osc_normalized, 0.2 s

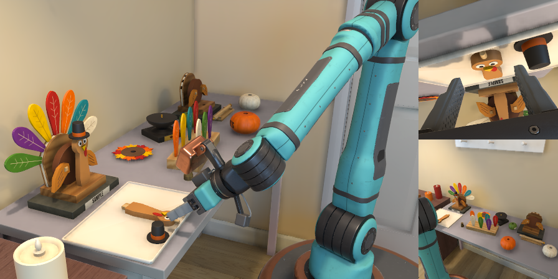R 425 343 51, 76 -10 -64, 13 99 0, 61. Base. Camera 109 1137 556, 28 -88 -37, -95 -31 2

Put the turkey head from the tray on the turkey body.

[0.065, -0.011, -0.051, 0.000, 0.000, 0.000, -0.11, 0.000, 0.000, 0.000]
